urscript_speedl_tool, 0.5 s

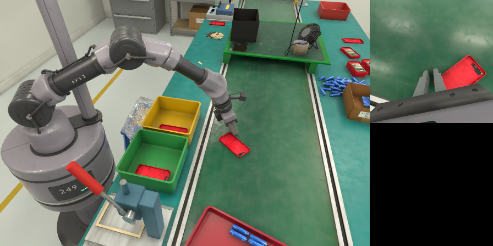R 198 719 720, 38 92 7, 20 0 -98, 14. Camera 736, -1 68 73, 100 1 0

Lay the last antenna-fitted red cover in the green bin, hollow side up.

speedl(in_tool([-0.007, 0.016, -0.045, -0.04, -0.12, 0.11]), a=5)
rq_move(129)
